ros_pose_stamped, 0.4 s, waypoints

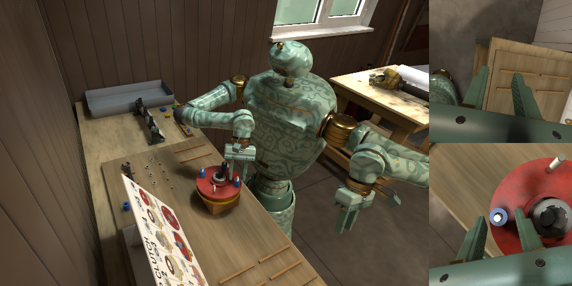R 418 38 160, 32 26 -91, 64 -77 0, 38. L 400 413 220, 30 15 -94, 91 -35 24, 32. Base. Camera 988 414 832, -60 -52 -61, -69 72 5
right_pose: {position: {x: 0.4184, y: 0.0377, z: 0.1604}, orientation: {x: -0.919, y: -0.333, z: -0.199, w: 0.070}}
right_gripper: {position: 0.0383}
left_pose: {position: {x: 0.3998, y: 0.4129, z: 0.2200}, orientation: {x: 0.803, y: 0.570, z: 0.171, w: 0.026}}
left_gripper: {position: 0.0319}
base: {forward: 0.0000, left: 0.0000, turn_left: 0.000}

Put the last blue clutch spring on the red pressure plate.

right_pose: {position: {x: 0.4714, y: -0.0189, z: 0.1874}, orientation: {x: -0.940, y: -0.273, z: -0.196, w: 0.054}}
left_pose: {position: {x: 0.3997, y: 0.4128, z: 0.2201}, orientation: {x: 0.803, y: 0.570, z: 0.171, w: 0.026}}
base: {forward: -0.0001, left: 0.0002, turn_left: 0.000}
